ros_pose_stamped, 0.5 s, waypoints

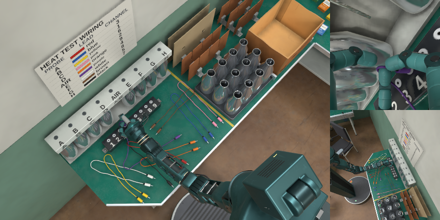R 688 -39 89, 88 -12 -46, -45 7 -89, 10, tips 0 -21 137, 8 5 135, -8 5 135. Base. Camera 190 252 1505, 24 -30 -92, -77 -64 1
pose: {position: {x: 0.6875, y: -0.0389, z: 0.0892}, orientation: {x: -0.559, y: 0.644, z: -0.392, w: 0.344}}
gripper: {position: 0.0105}
thumb: {thumb_x: 0.0000, thumb_y: -0.0211, thumb_z: 0.1366}
index: {index_x: 0.0084, index_y: 0.0049, index_z: 0.1346}
middle: {middle_x: -0.0085, middle_y: 0.0049, middle_z: 0.1349}
base: {forward: 0.0000, left: 0.0000, turn_left: 0.000}

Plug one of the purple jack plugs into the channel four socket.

pose: {position: {x: 0.6882, y: -0.0385, z: 0.0608}, orientation: {x: -0.563, y: 0.641, z: -0.392, w: 0.343}}
gripper: {position: 0.0049}
thumb: {thumb_x: 0.0000, thumb_y: -0.0212, thumb_z: 0.1366}
index: {index_x: 0.0043, index_y: 0.0028, index_z: 0.1325}
middle: {middle_x: -0.0044, middle_y: 0.0029, middle_z: 0.1327}
base: {forward: 0.0001, left: 0.0000, turn_left: 0.000}
